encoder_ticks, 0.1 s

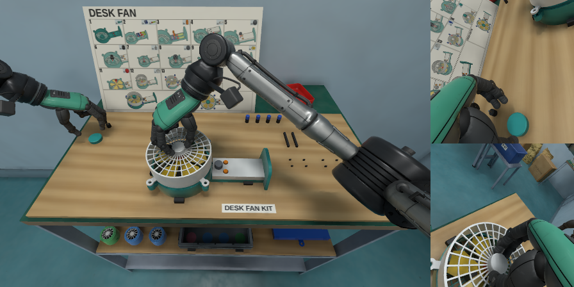R joints 69 11 -55 86 85 -89 -48, 443 88 125, 0 1 -100, -37 93 1, 24, tips 15 26 124, 24 65 126, 6 66 125, -10 43 56, -22 41 51. L joints 79 64 -75 68 117 -66 -67, 567 382 60, 0 0 -100, -49 87 0, 51, tips 14 -14 125, 23 -80 126, 6 -80 126, -10 -40 66, -22 -39 59. Torso joints 222. Base. Head 0 40. Camera 150 0 469, 66 0 -75, 0 -100 0
2830,2177,1426,3031,3018,1039,1505,24,15,26,124,24,65,126,6,66,125,-10,43,56,-22,41,51,2948,2772,1192,2818,3381,1295,1290,51,14,-14,125,23,-80,126,6,-80,126,-10,-40,66,-22,-39,59,222,0,0,2048,2050,2503

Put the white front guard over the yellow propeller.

2822,2178,1425,3027,3016,1046,1500,9,17,45,119,22,55,122,6,57,122,-10,43,56,-21,41,51,2947,2772,1192,2818,3381,1295,1290,51,15,-14,125,23,-80,126,6,-80,126,-10,-40,66,-21,-39,59,222,0,0,2048,2050,2503
